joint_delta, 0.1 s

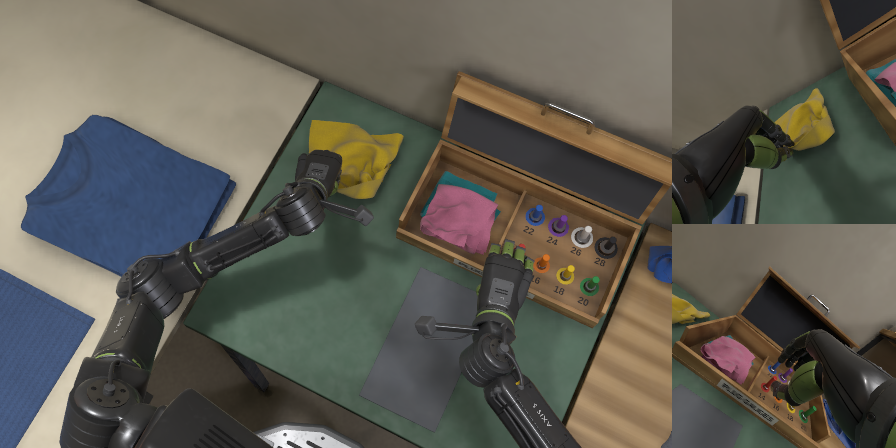R joints 55 53 -68 118 11 -56 68, 556 -168 1004, 47 9 -88, 87 16 48, 31, tips 15 24 124, 21 70 125, 4 70 125, -13 70 122, -27 73 110. L joints 43 23 -43 94 9 -84 53, 597 169 931, 13 4 -99, -96 -25 -13, 0, tips 14 -42 124, 22 -51 126, 3 -49 126, -13 -46 122, -28 -49 109. Torso joints 473. Base. Camera 84 -174 2371, 29 19 -94, 45 -89 -4

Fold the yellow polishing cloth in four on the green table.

R500500500500500500500501t500500500m500500500r500500500l500500500 L506506503524501491493500t506463479i496522489m502512494r500500500l500499500
